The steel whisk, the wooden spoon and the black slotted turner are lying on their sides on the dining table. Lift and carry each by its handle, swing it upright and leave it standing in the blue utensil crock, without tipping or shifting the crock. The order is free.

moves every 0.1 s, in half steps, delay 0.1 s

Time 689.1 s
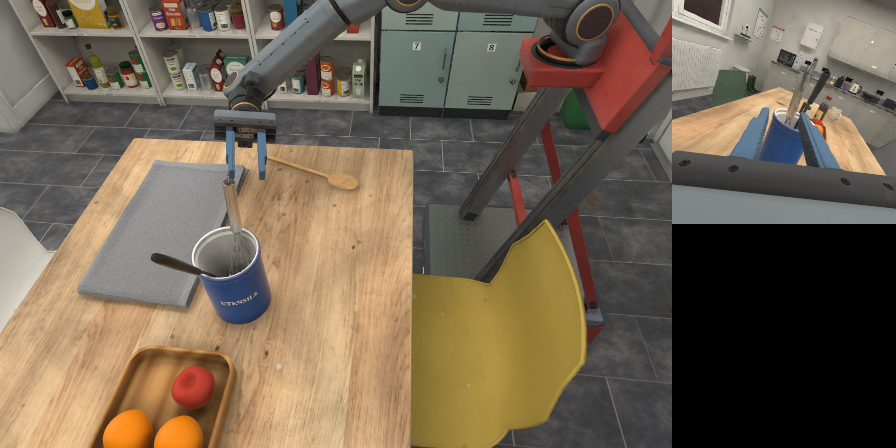C547 R453640415516511402405475482046e534582495

R509526559533486515500
R509524559533488515500
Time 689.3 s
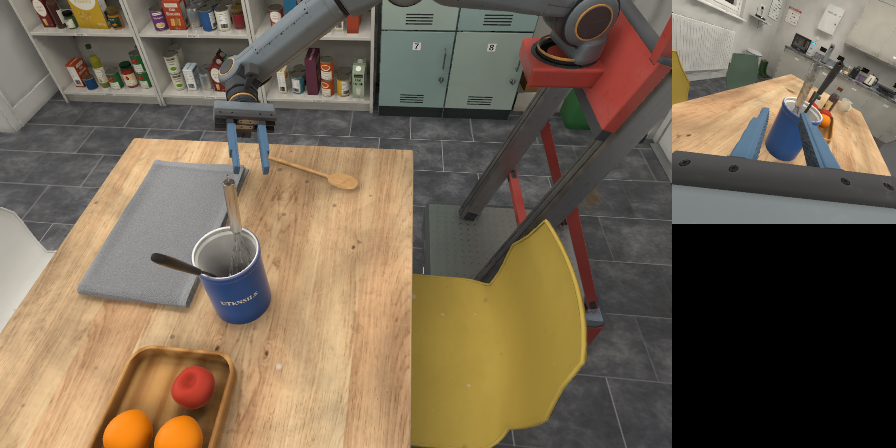C547 R454642422520524405408472474046e534580498

R508526556532486517500
R509522559532486517500
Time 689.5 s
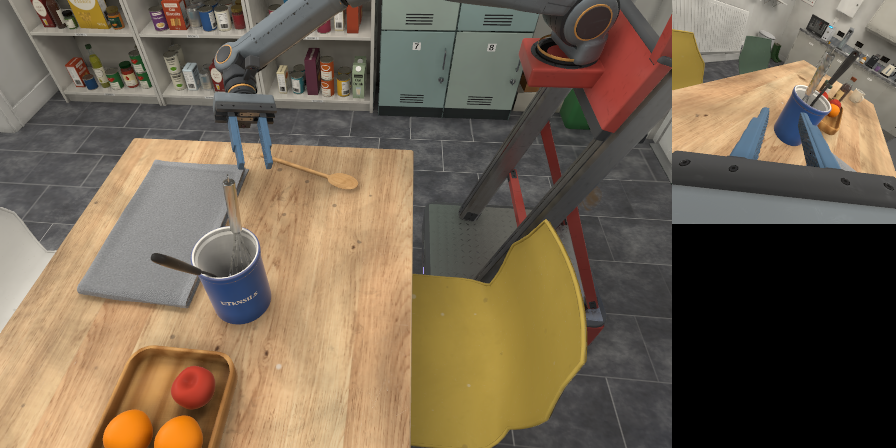C547 R455645428522536409411470466046e535577499

R506526560533486515500
R506524560533486515500
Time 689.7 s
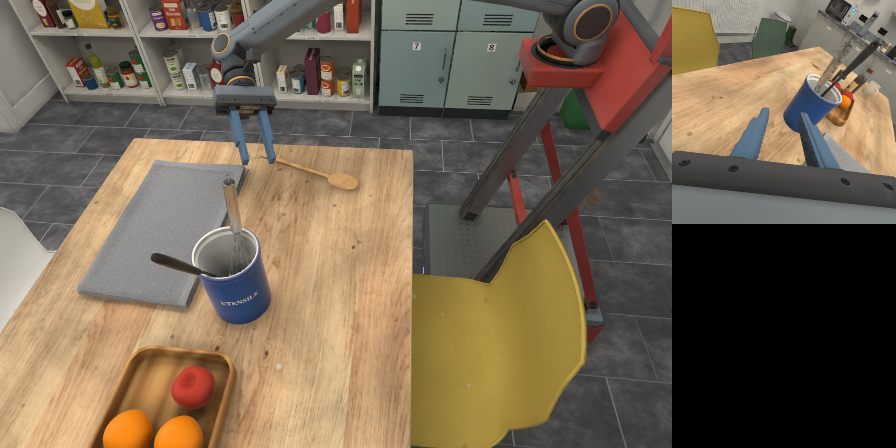C547 R455648435524548416415469458046e536574501

R505528561533486515500
R505524561532486517500
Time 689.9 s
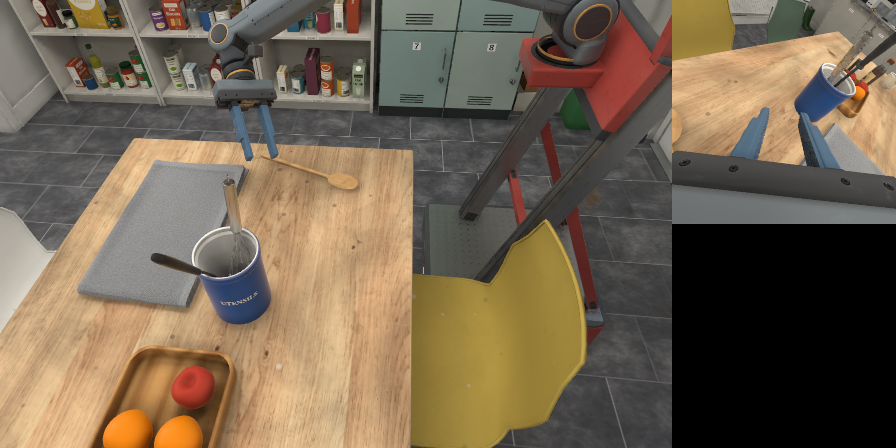C547 R456651442525559423419469450046e536572501

R503524560533486515500
R502526562533486515500
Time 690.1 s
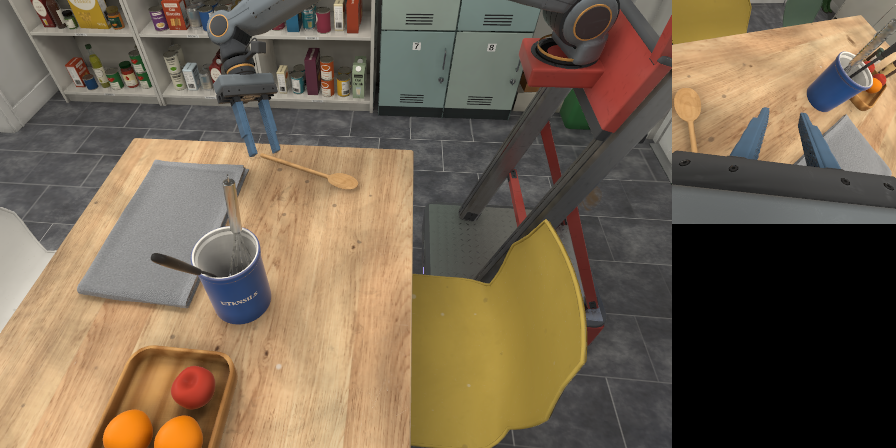C547 R456654449525569432424471442046e538569501

R499524563533484515500
R499526563533484515500
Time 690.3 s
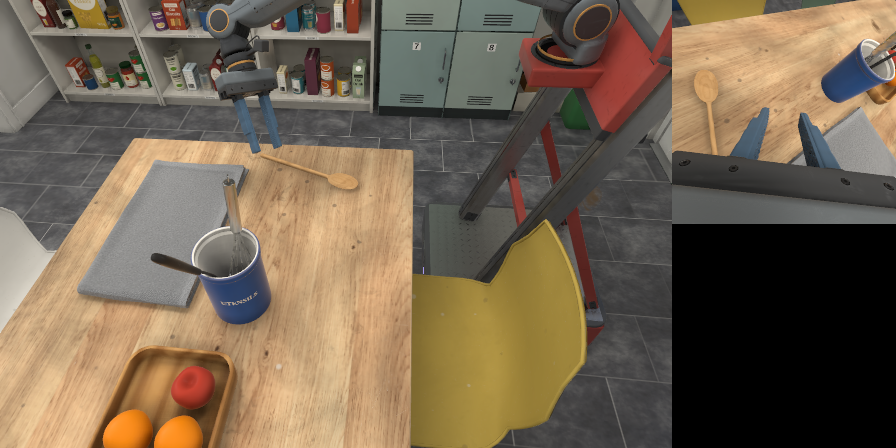C547 R456656456524578442429474435046e538567501

R498528562533484515500
R498528562533484515500
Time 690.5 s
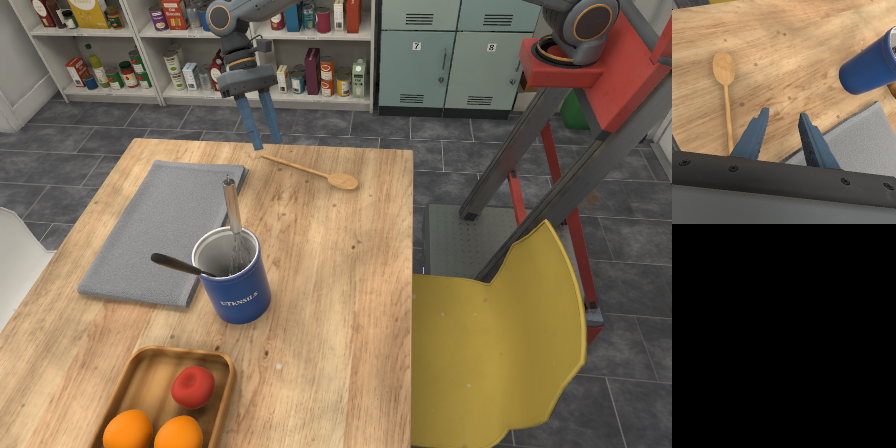C547 R455659462522586454434478428046e539565501

R496530561532486512500
R496532561532484512500
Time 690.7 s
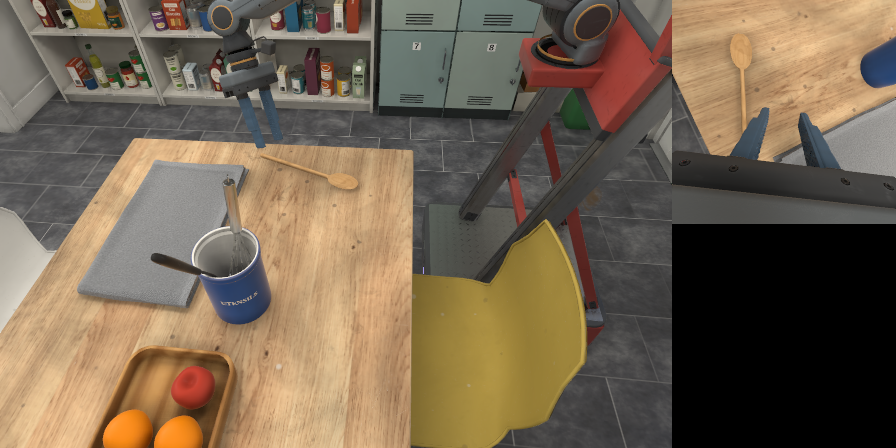C547 R455663469519592465439483422046e540563500

R495538562534484513500
R496548561532484512500
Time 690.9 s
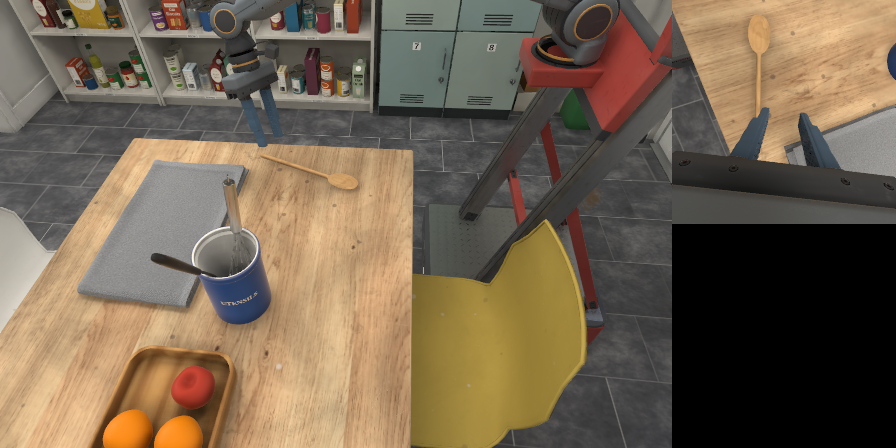C547 R454667476516596478445490417046e541562499

R498556553528486512500
R501560533520490510500
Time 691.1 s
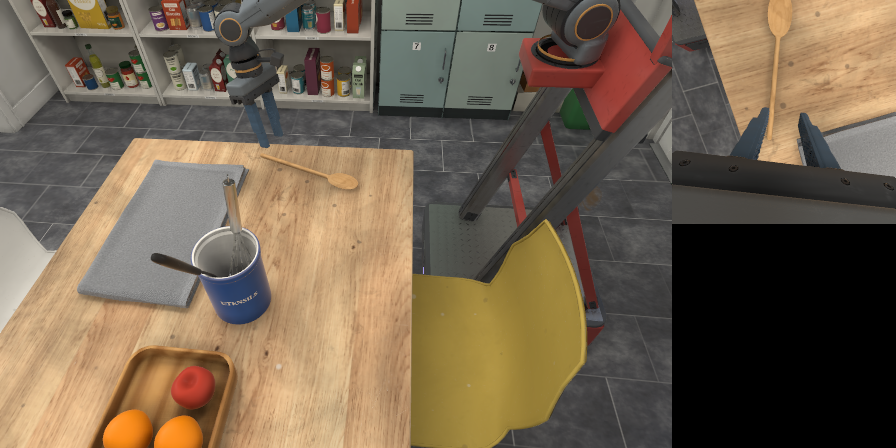C547 R454673482513599489450497413046e541562498

R504552516511494504500
R503532507
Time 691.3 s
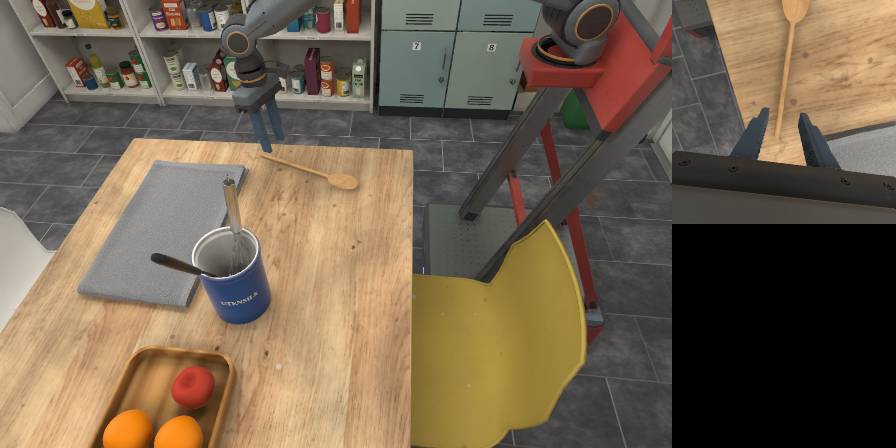C547 R454679484511599494452500412046e541563497

R500508500502500501500
R500498500
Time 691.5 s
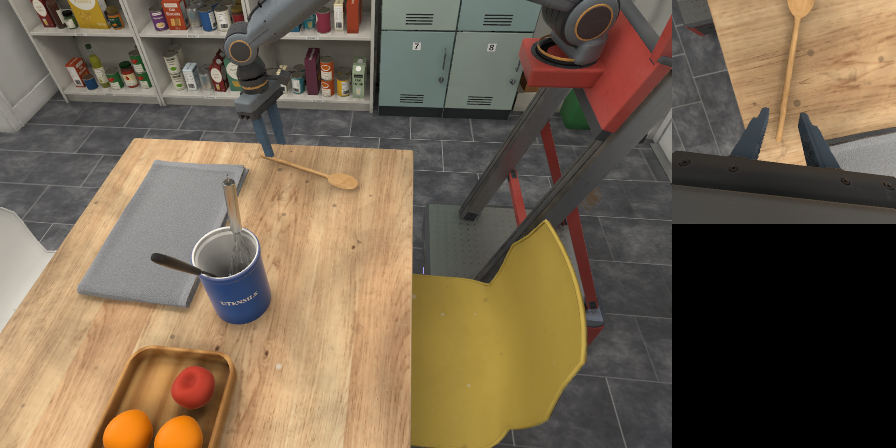C547 R454680484511599494452500412046e540563497

hold
hold
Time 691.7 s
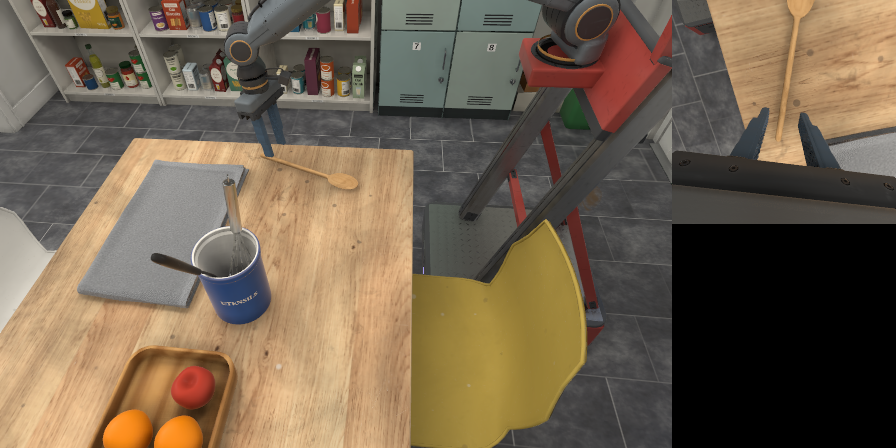C547 R454680484511599494452500412046e541563497

R500502500
R500516500
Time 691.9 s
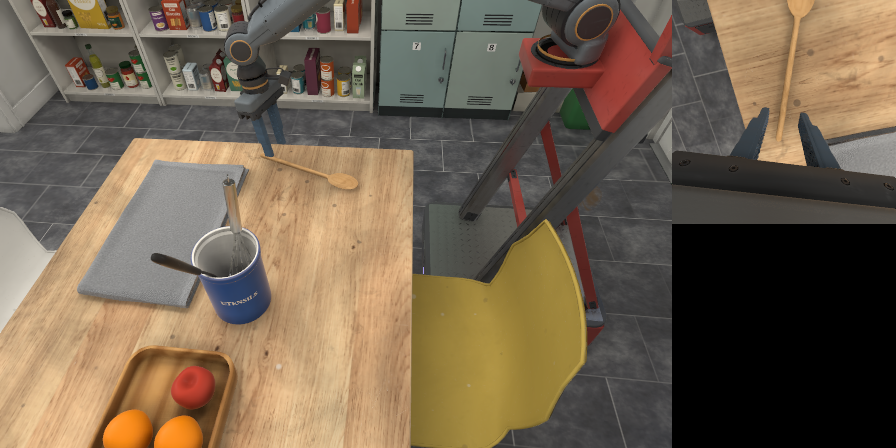C547 R454680484511599494452500412046e540563497

R502532501
R502540501502500501500
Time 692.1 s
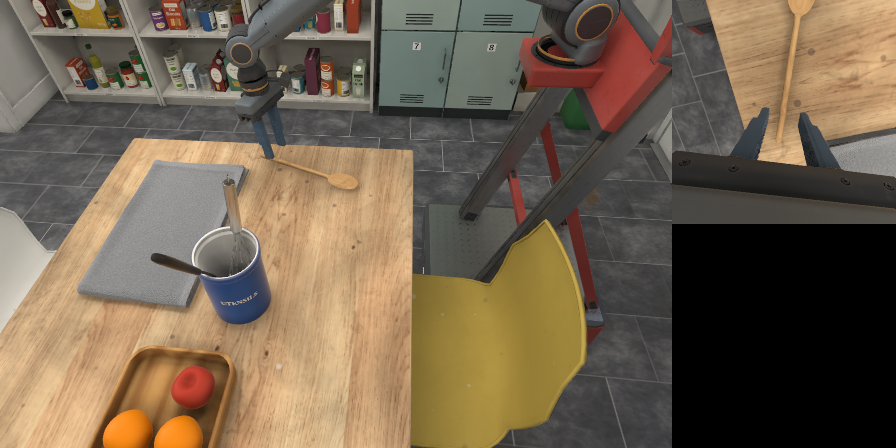C547 R454684484511599494452500412046e540565497

R501538503
R502532501
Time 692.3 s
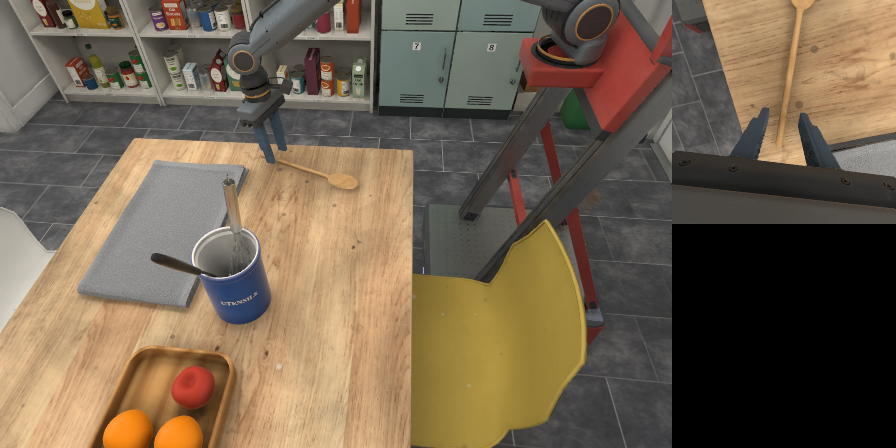C547 R454688484511599495452501412046e539567497

R501522503499502502500
R502512501
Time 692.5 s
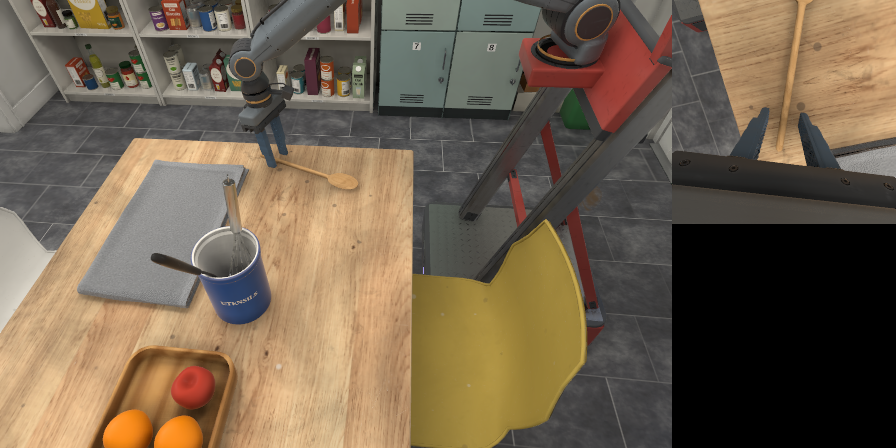C547 R454690485510599495452500412046e538568497

hold
hold
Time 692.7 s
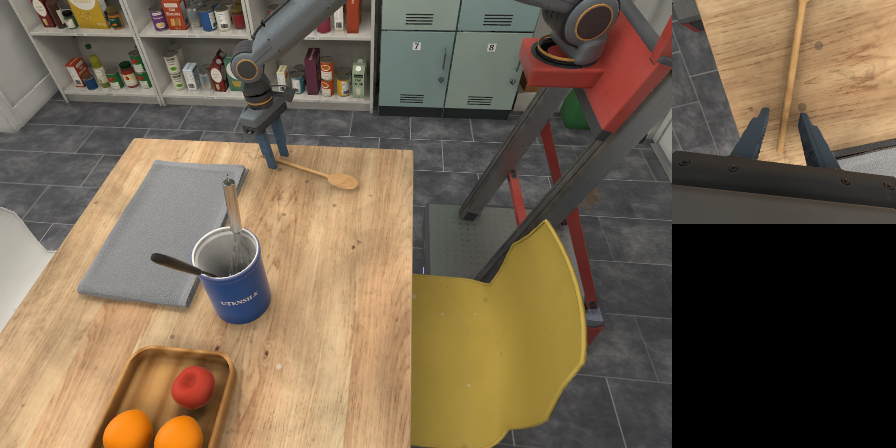C547 R455691485510599494452500412046e538568497

R500500500500500500460
R500500500500500500460
R500500500500500500460
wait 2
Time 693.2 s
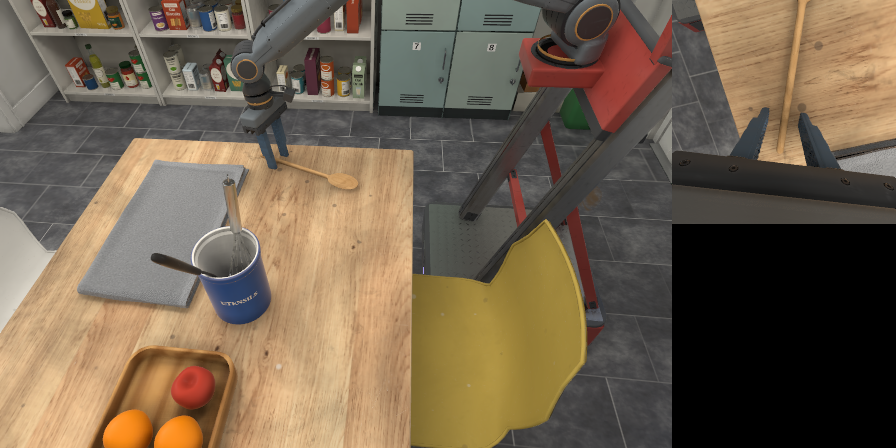C547 R455691485510599494452500412039e538568497

R500500500500500500472
hold
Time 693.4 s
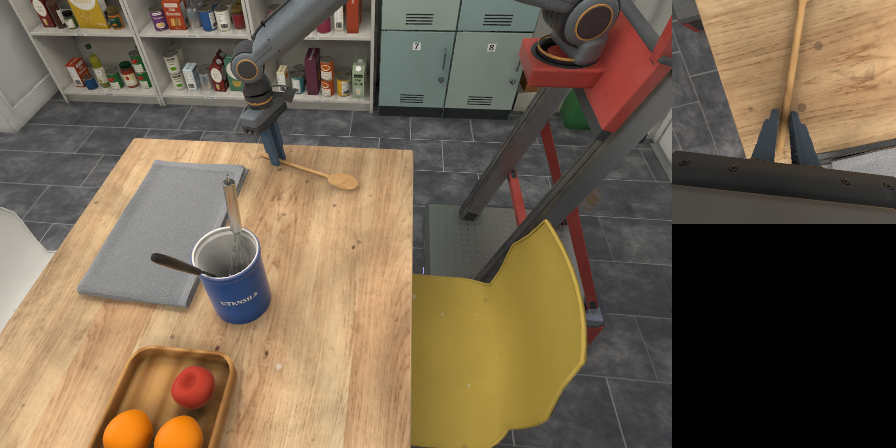C547 R455691485510599494452500412011e538568497

hold
R498496499
R498472492502500501500
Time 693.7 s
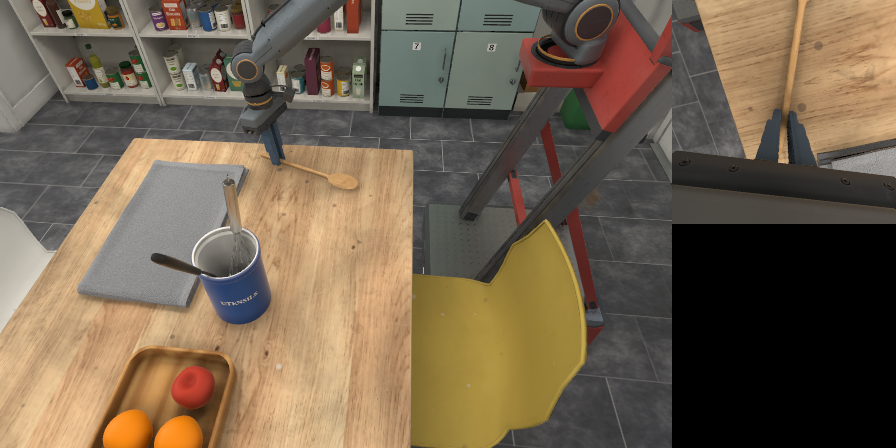C547 R454691485510599494452500413011e538568497

R497446482504498505500
R494426464507498511500
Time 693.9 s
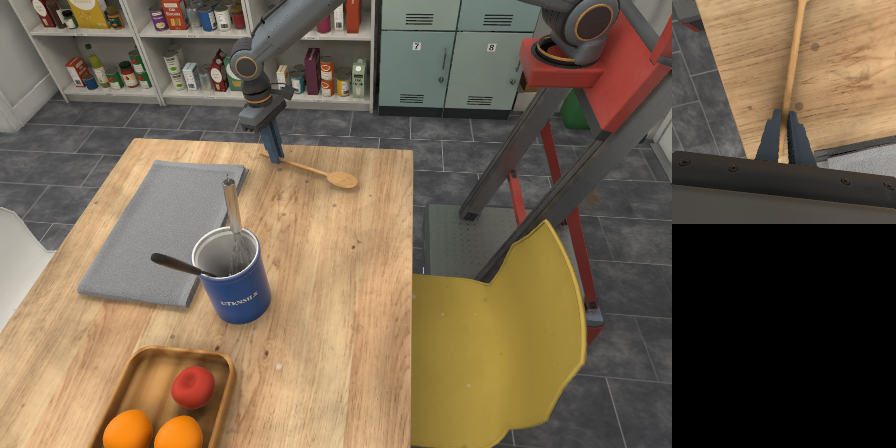C547 R454685483508600496452500412011e540564496

R490422443511498516500
R491422429514496520500
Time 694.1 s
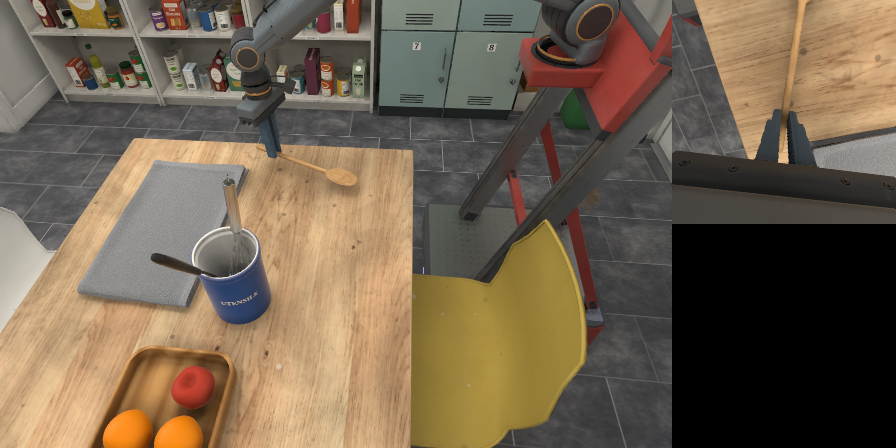C547 R453676477502600500453501412011e544557492

R492426425513494522500
R494424424512494523500
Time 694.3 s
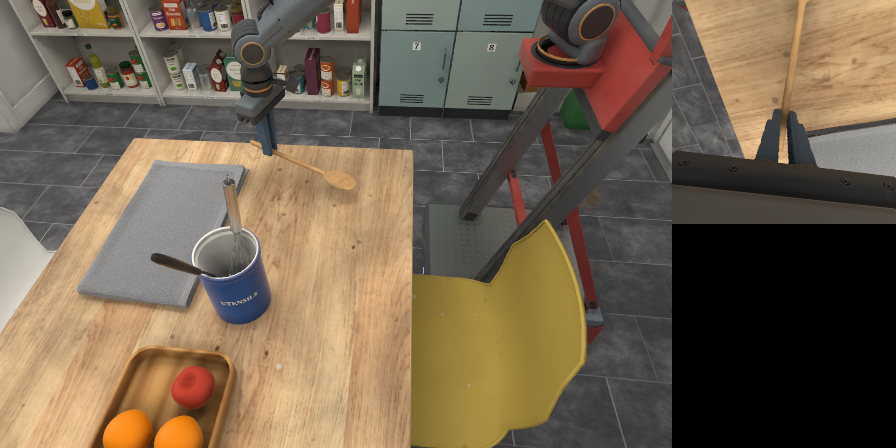C547 R452668468493600505454501411011e549551486

R495426422511496525500
R495426422511496525500
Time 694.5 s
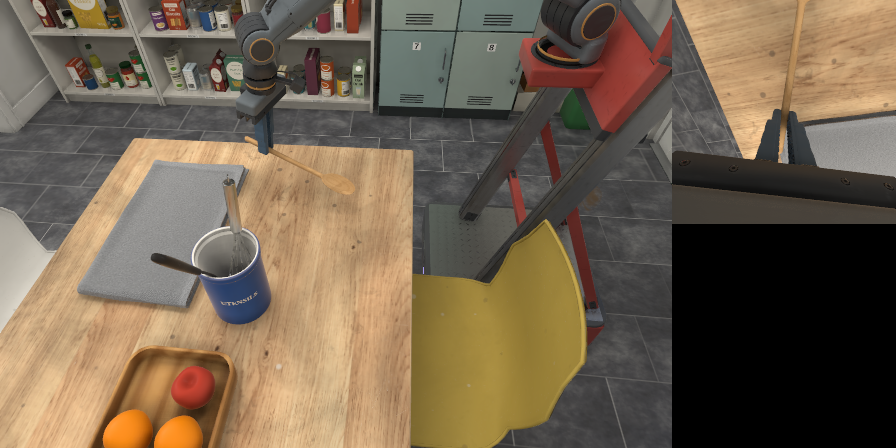C547 R452660460483598509456500410011e555545481

R494426424511494525500
R494424424511494525500
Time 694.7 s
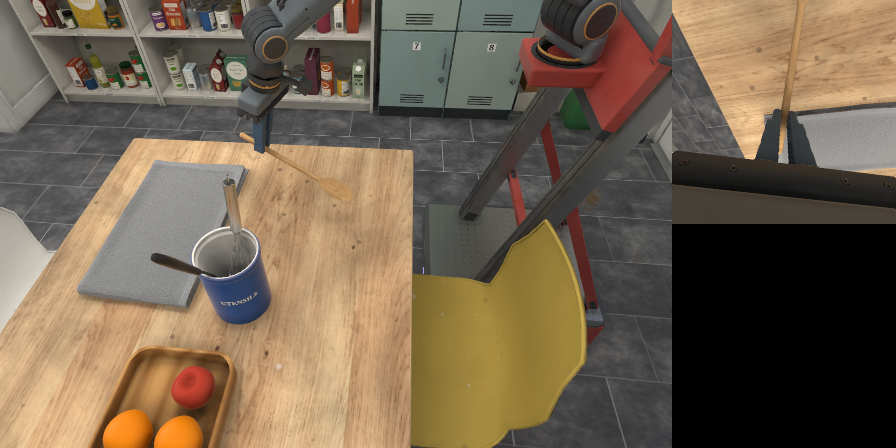C547 R451652451474596512458500409011e560540477

R495424422510494527500
R496424421510494527500
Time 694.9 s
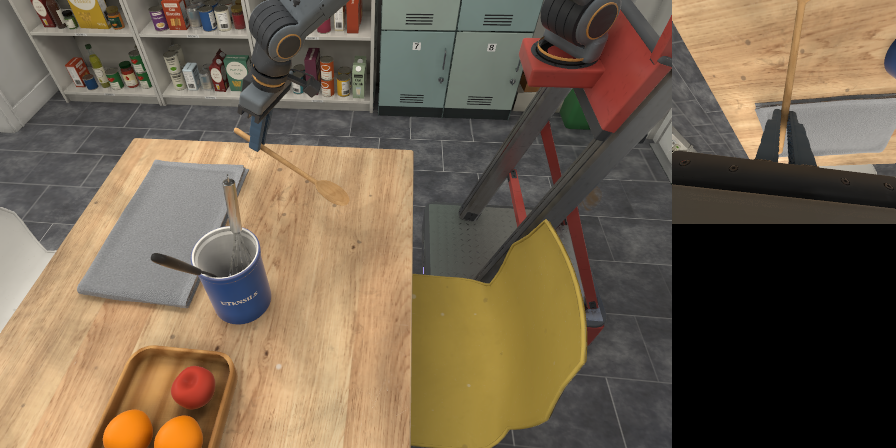C547 R451644443464592515460499408011e565537473

R498424422510494527500
R500424423510494527500
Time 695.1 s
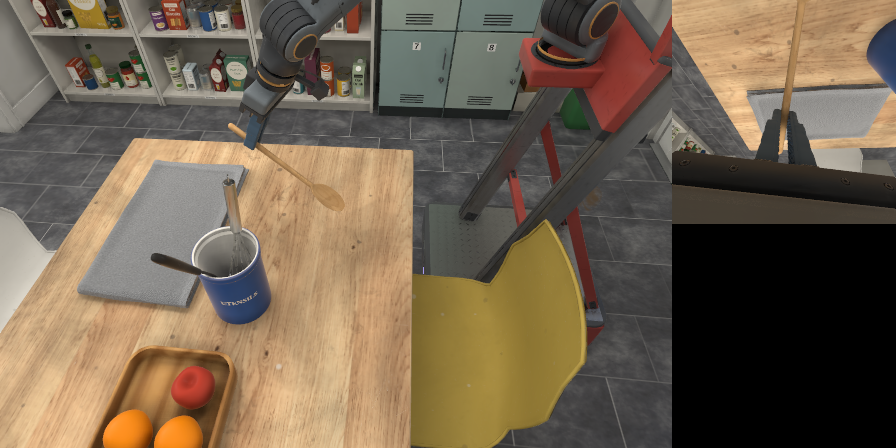C547 R451635434454587517462498408011e569534469

R501424421508494528500
R501422421507494530500
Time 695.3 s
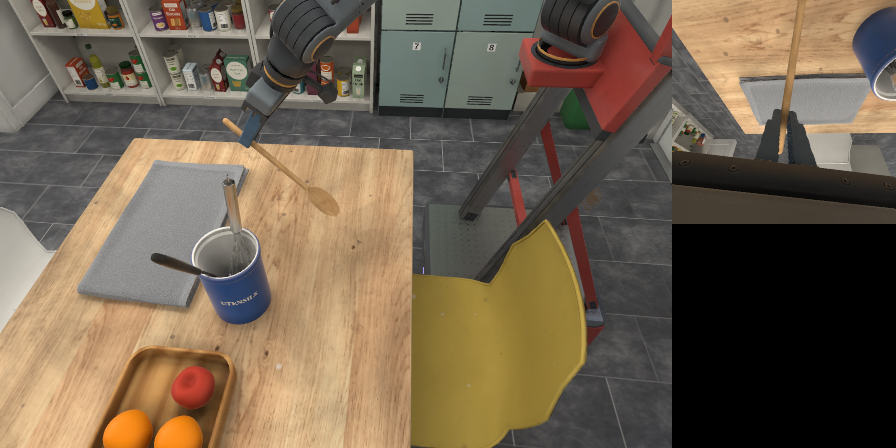C547 R451626425445581519464497407011e574533466

R501424421509492531500
R504422420509492531500
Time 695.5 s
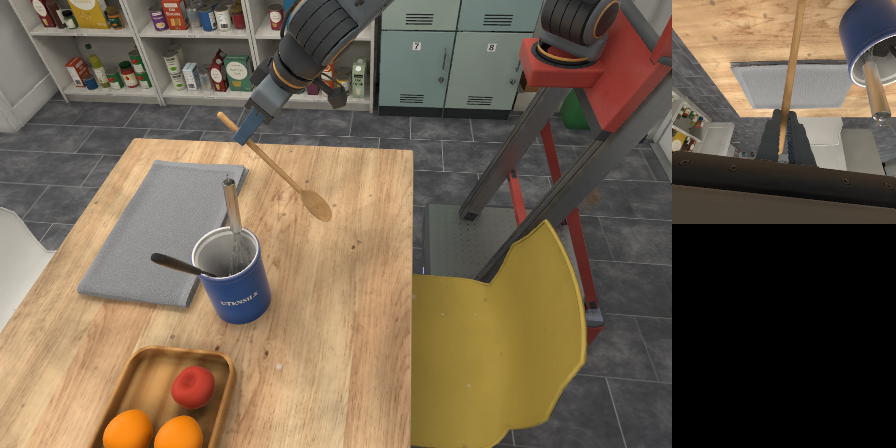C547 R452618417435574519467496406011e578531463

R505420419509492531500
R504422420508492533500
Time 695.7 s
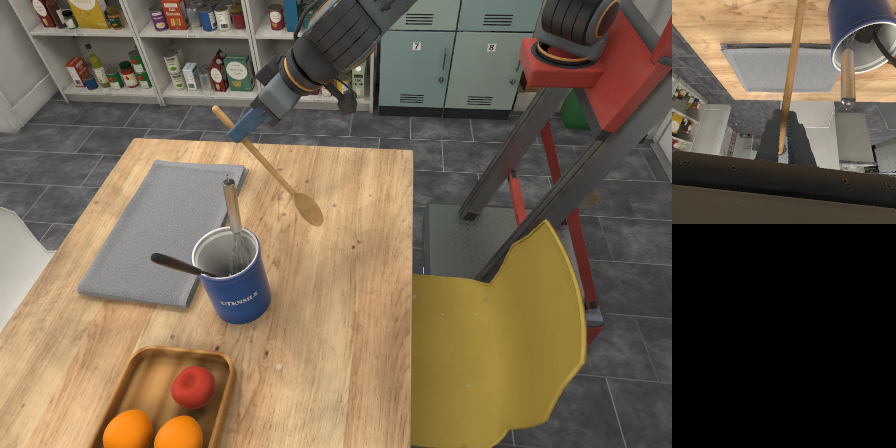C547 R453609408426565520470495405011e581531459

R505424419509492536500
R506428420509492536500
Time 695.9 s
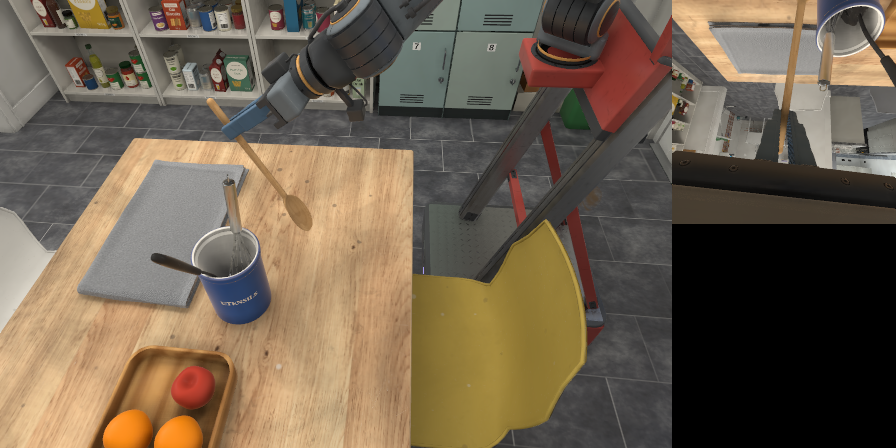C547 R453601399418554519474495404011e584531455

R506432420509490536500
R502440427509490536500
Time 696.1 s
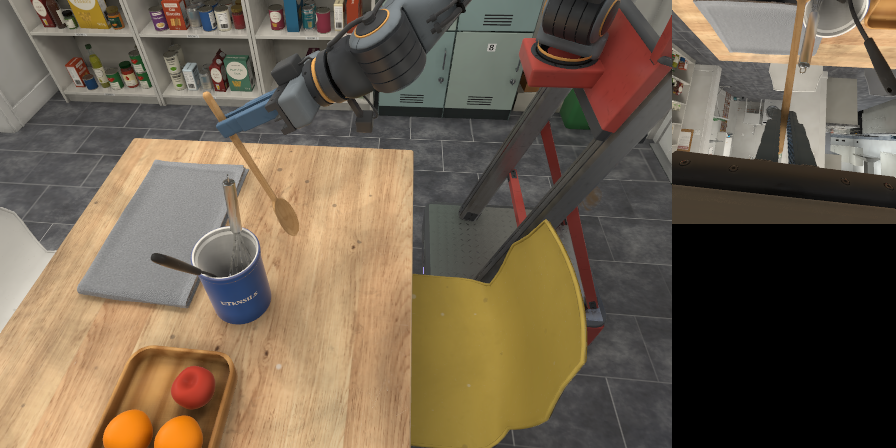C547 R454593390411542518478494403011e586533452

R500452434511492537500
R493464446511494537500
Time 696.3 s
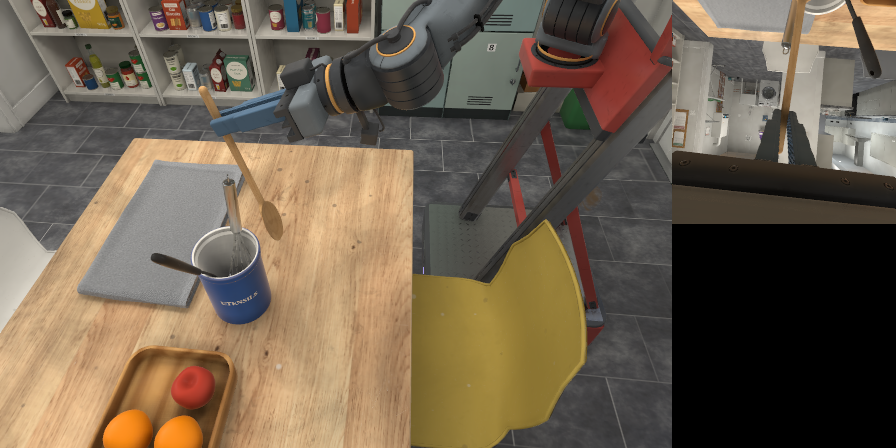C547 R454588383406529516482495402011e586535448

R491478457510494534500
R490500470510494527500
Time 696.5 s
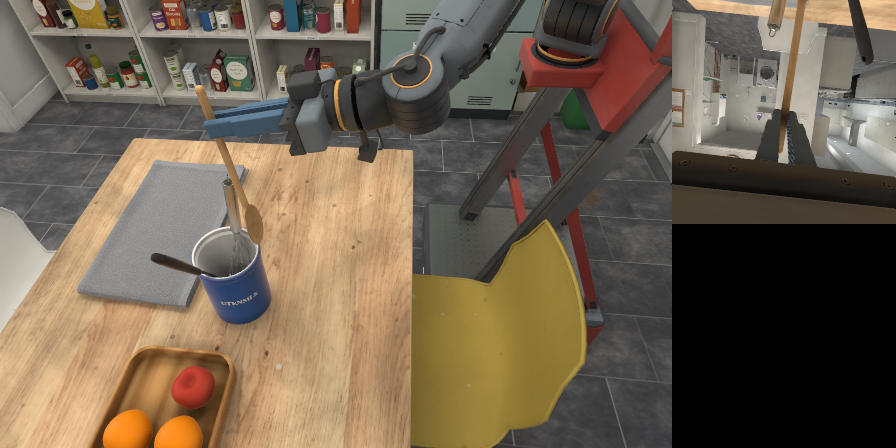C547 R453585377403516515484496401011e585539444

R491516483507496519500
R495514492505498510500
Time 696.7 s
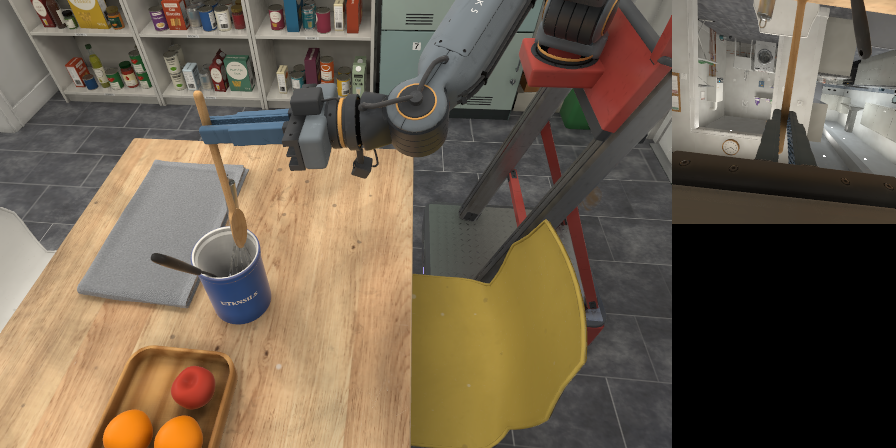C547 R453587375401508514486498401011e584542442

hold
hold
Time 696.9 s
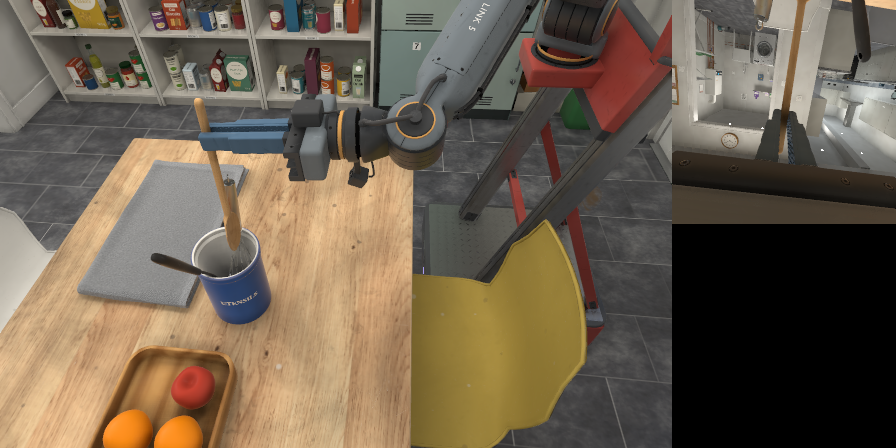C547 R453587375401506514486499401011e584543441

R499502502
hold
hold
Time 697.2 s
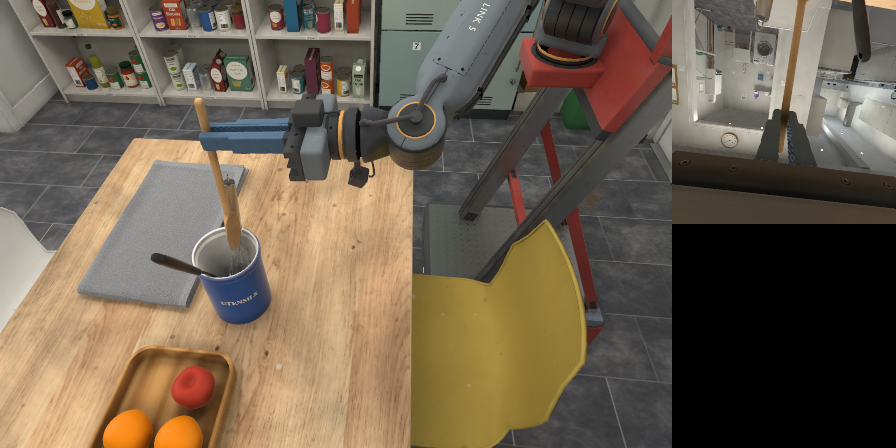C547 R452587375401507514486499401011e584543441

hold
R499500502
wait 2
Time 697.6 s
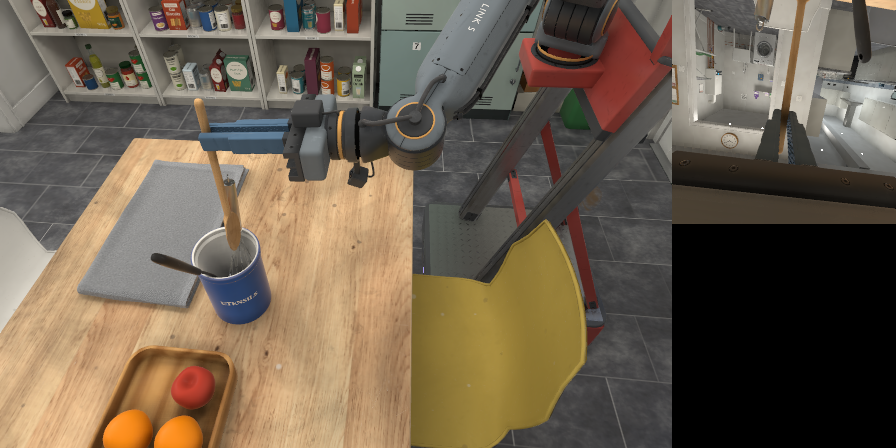C547 R452588375401507514486499401011e584543441

hold
R504520500
R507542500
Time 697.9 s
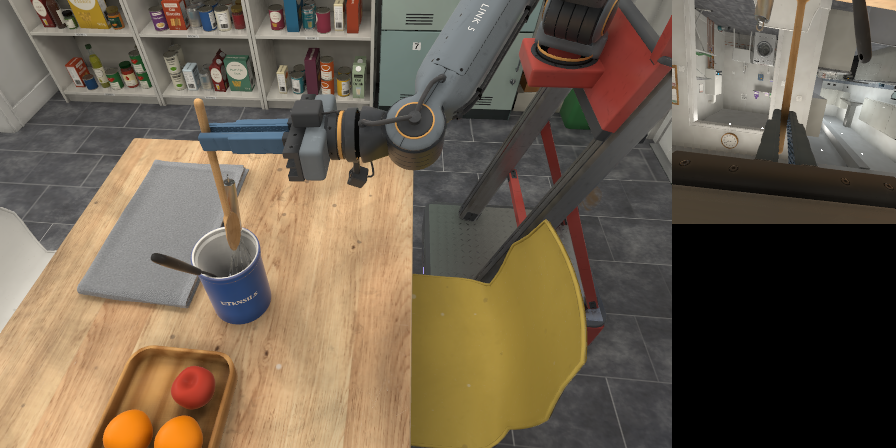C547 R453589375401507514486499401011e583543441

R508562498
R507574500
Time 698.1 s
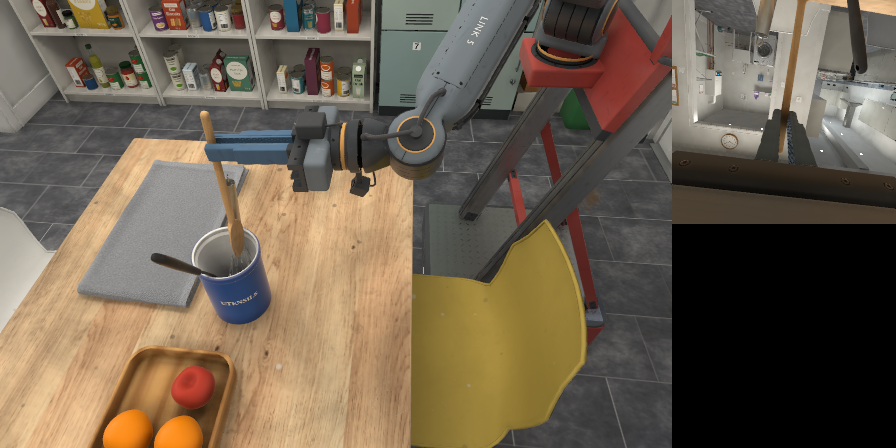C547 R453596375401507514486499401011e583545440

R505580499
R504576500
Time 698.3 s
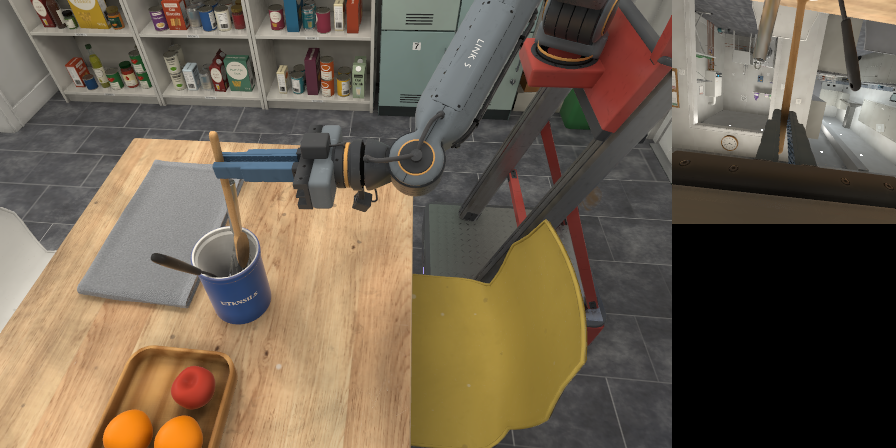C547 R454605375401507514486499401011e581549437

R504568500
R504558500
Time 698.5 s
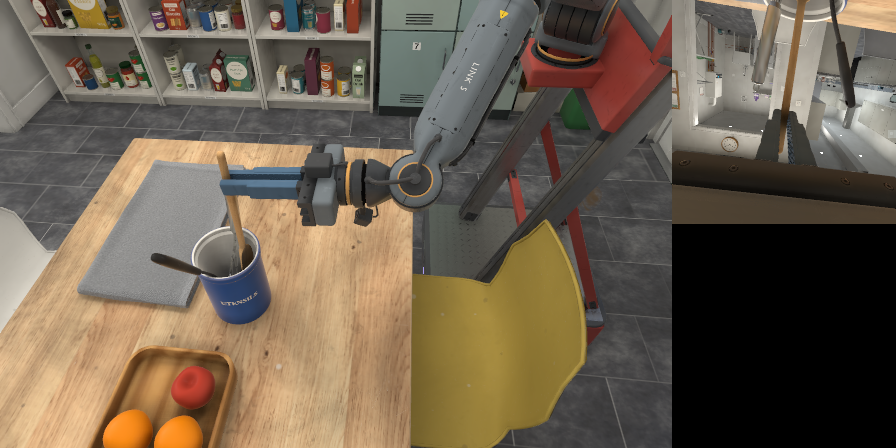C547 R454612375401507514486499401011e580552436

R504552500498500499500
R504550500
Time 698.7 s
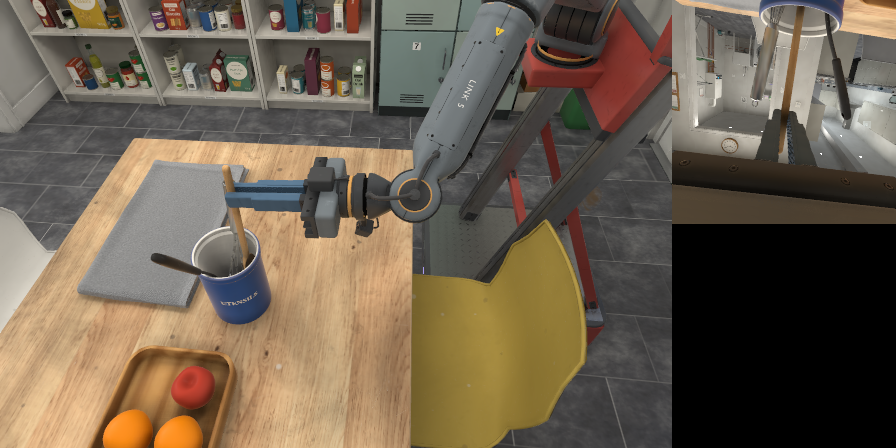C547 R455618375401507514486499401011e579555434

R503548502
R502544501
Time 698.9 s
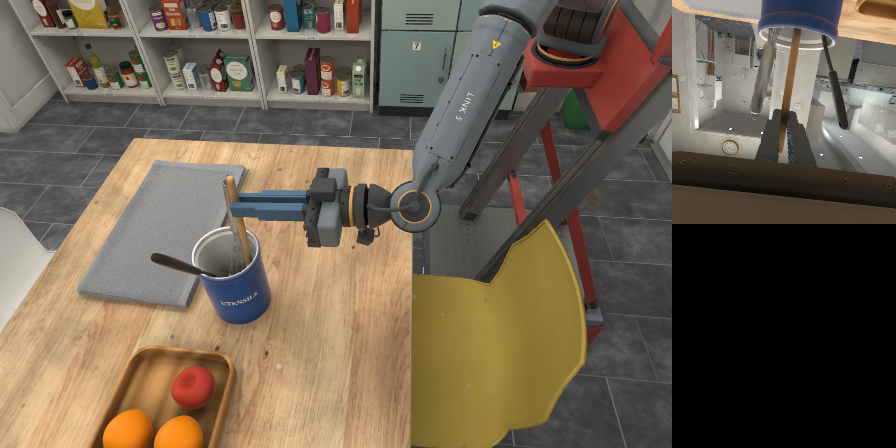C547 R455624375401507514486498401011e578558433

R502534501
R503524499
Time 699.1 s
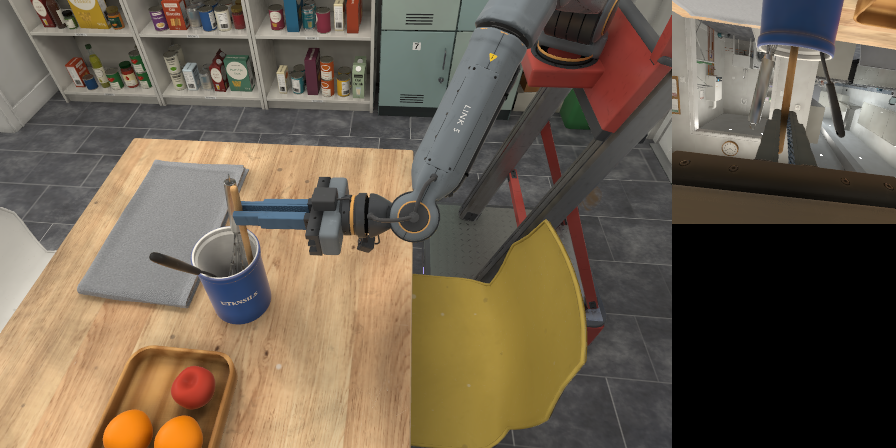C547 R455628375401507514486498401011e578560432

R502512501
hold
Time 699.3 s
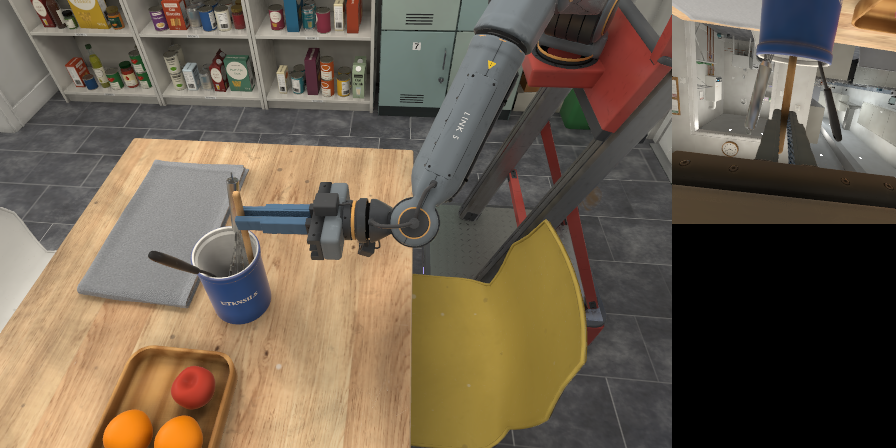C547 R456629375401507514486498401011e578561432

hold
hold
R500502500501500498531
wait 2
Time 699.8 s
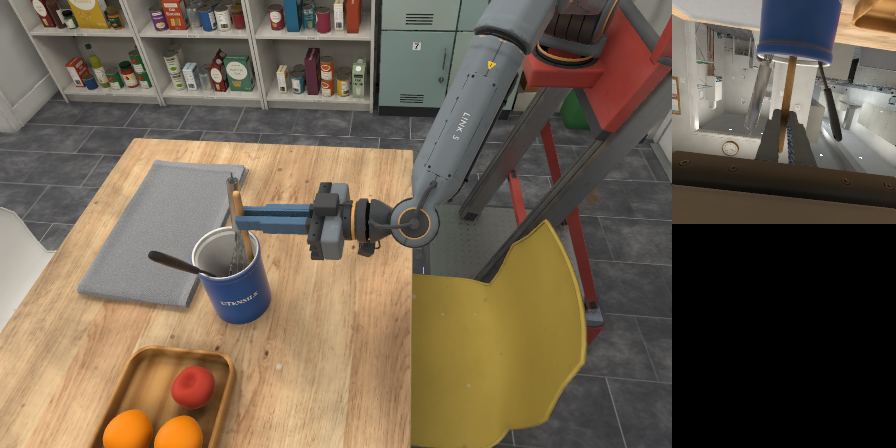C547 R456629375401507514486498401011e578561432

hold
R499500502500500500500
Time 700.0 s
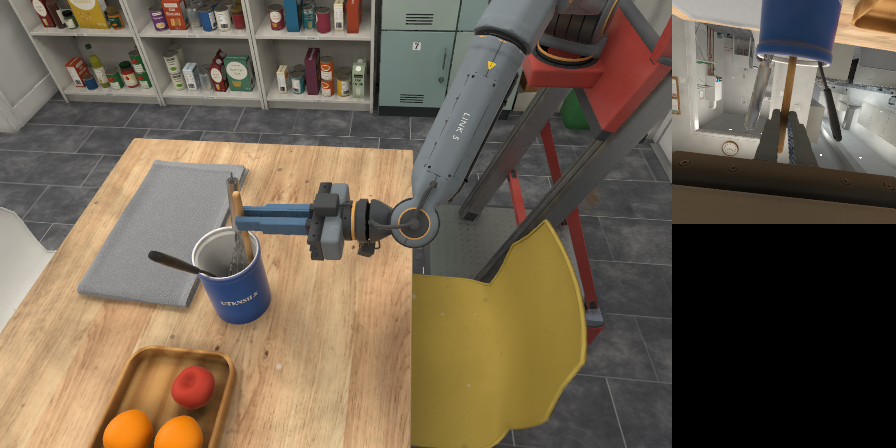C547 R456629375401507514486498401034e578561432

hold
R510496499
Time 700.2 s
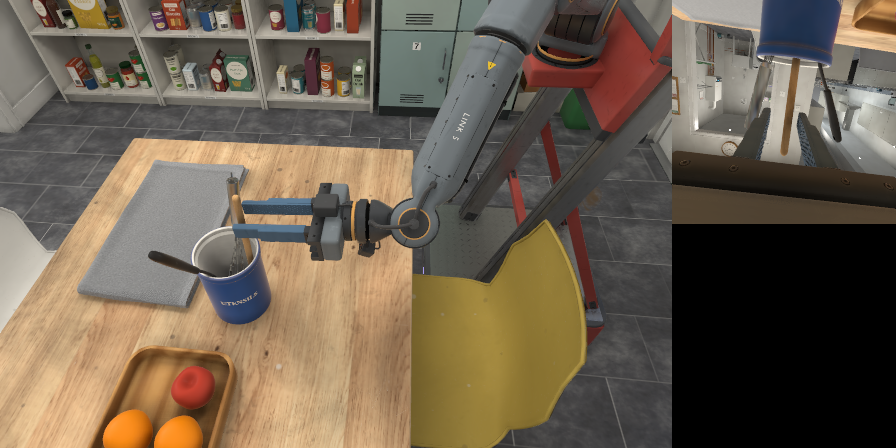C547 R456629375401507514486498401042e577561432

R531490495
R551480493
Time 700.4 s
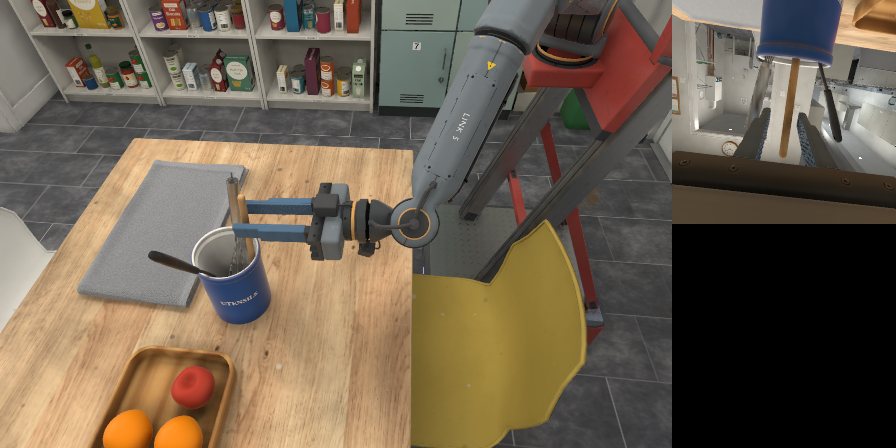C547 R457629375401507513486498401042e579559431

R563472492
R570464489
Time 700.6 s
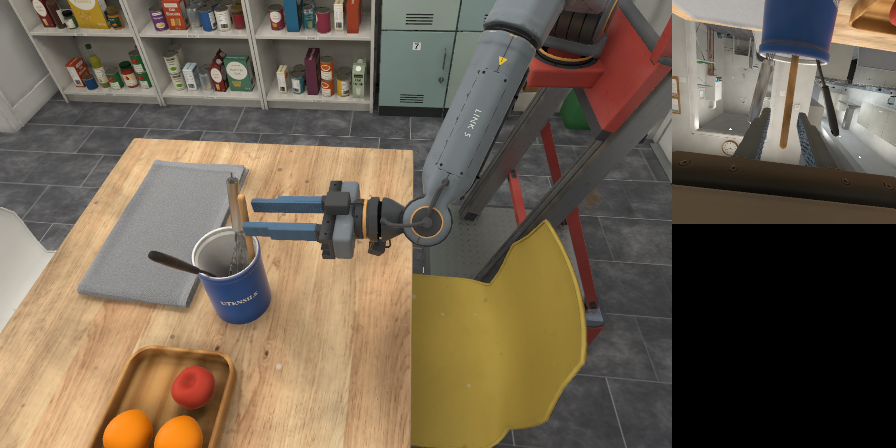C547 R463626374401507513487498401042e583555432

R569462490
R558464493
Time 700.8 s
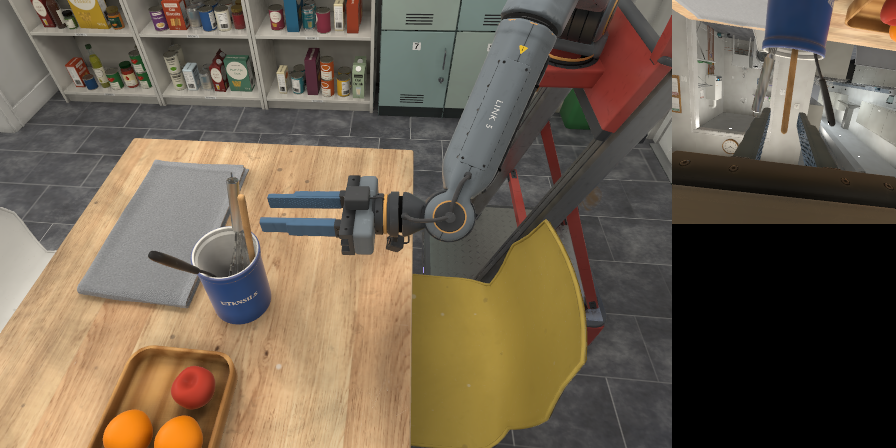C547 R471622373401507513487498401042e588550432

R545468495
R528480496
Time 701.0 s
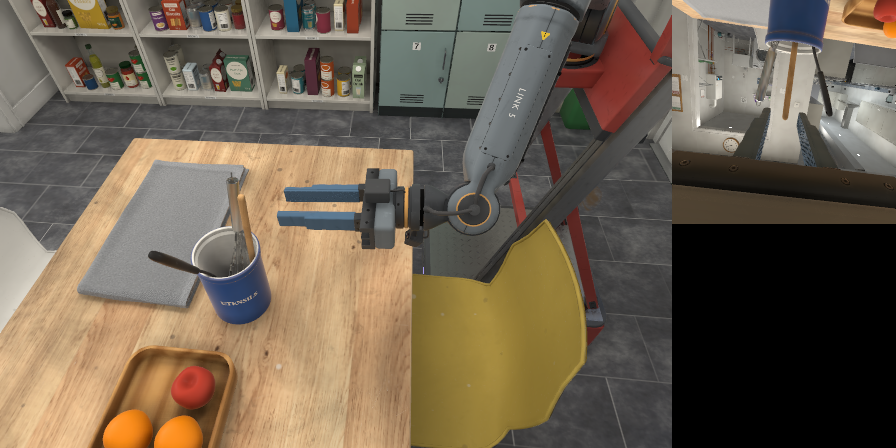C547 R477619372401507513487498401042e591547433

R511492497
hold
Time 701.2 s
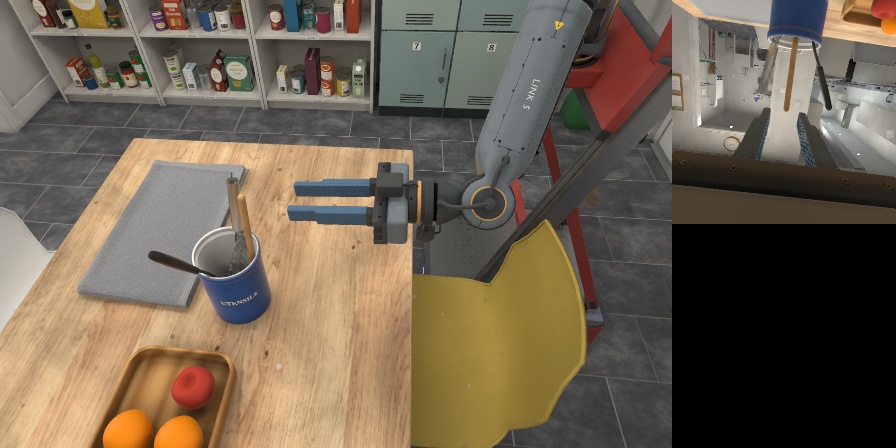C547 R480617372401507513487498401042e592546433

hold
hold
